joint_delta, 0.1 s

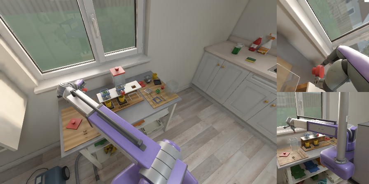R joints -19 93 157 -49 -64 41, 789 109 267, 13 -40 -90, 93 -27 26, 13, tips 15 22 122, 16 67 123, 7 33 70, -8 29 64, -17 31 57. Torso joints 692. Base. Camera 23 125 874, 58 -41 -71, -58 -82 0

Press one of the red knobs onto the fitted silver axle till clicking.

R503486465382450687488t502518495i502482496m500500501r500500499l501500501 B500500500
